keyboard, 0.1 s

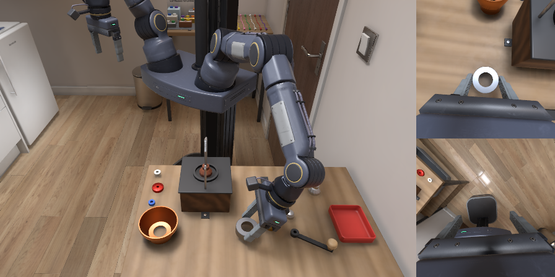R -340 372 970, 0 100 0, -79 0 61, 110. L 107 644 466, -48 88 1, 2 0 100, 59. Base. Camera 1500, 0 61 80, 100 0 0

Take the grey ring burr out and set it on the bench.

L> f3 z12
